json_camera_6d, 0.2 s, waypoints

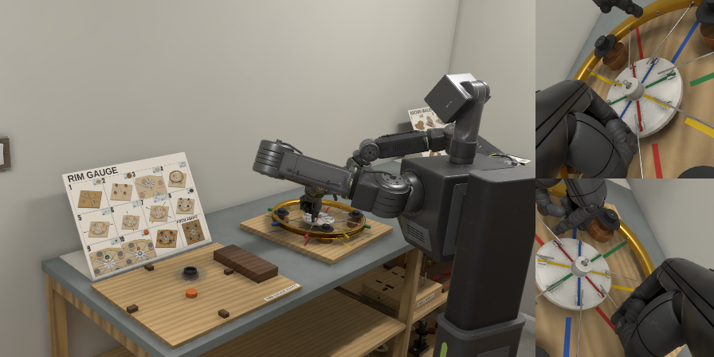R 240 67 2043, -5 95 31, -99 -7 7, 0, tips 18 38 68, 15 41 105, 5 36 62, -8 34 56, -18 31 46. L 150 137 1944, -6 96 29, 9 29 -95, 0, tips 20 -39 69, 14 -43 105, 5 -37 62, -9 -34 56, -18 -32 46. Base. Camera 787, 7 -95 -31
{"right": {"position": [0.240, 0.067, 2.043], "rotation": [-0.094, 0.303, -0.948, -0.994, -0.075, 0.075], "gripper": 0.000, "thumb": [0.018, 0.038, 0.068], "index": [0.015, 0.041, 0.105], "middle": [0.005, 0.036, 0.062], "ring": [-0.008, 0.034, 0.056], "little": [-0.018, 0.031, 0.046]}, "left": {"position": [0.150, 0.137, 1.944], "rotation": [0.994, 0.034, 0.105, 0.090, 0.292, -0.952], "gripper": 0.000, "thumb": [0.020, -0.039, 0.069], "index": [0.014, -0.043, 0.105], "middle": [0.005, -0.037, 0.062], "ring": [-0.009, -0.034, 0.056], "little": [-0.018, -0.032, 0.046]}, "base": [0.000, 0.000, 0.000]}

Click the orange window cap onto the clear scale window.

{"right": {"position": [0.240, 0.067, 2.043], "rotation": [-0.094, 0.304, -0.948, -0.994, -0.074, 0.075], "gripper": 0.000, "thumb": [0.018, 0.038, 0.068], "index": [0.015, 0.041, 0.104], "middle": [0.005, 0.036, 0.063], "ring": [-0.008, 0.033, 0.056], "little": [-0.018, 0.031, 0.046]}, "left": {"position": [0.150, 0.133, 1.942], "rotation": [0.994, 0.034, 0.105, 0.090, 0.293, -0.952], "gripper": 0.000, "thumb": [0.020, -0.039, 0.069], "index": [0.014, -0.043, 0.105], "middle": [0.006, -0.037, 0.063], "ring": [-0.009, -0.034, 0.056], "little": [-0.018, -0.031, 0.046]}, "base": [0.000, 0.000, 0.000]}
